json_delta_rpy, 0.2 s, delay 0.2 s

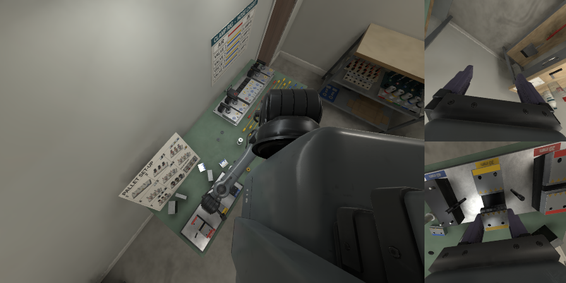R 172 -26 114, 0 0 -100, 44 90 0, 52. L 337 423 305, 36 22 -91, -14 97 18, 94. Base. Head -80 69. Camera 170 -55 997, 6 -36 -93, -98 -17 0

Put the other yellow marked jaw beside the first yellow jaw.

{"right": {"position": {"x": -0.1, "y": 0.4, "z": -0.7}, "grip": 0.44}}
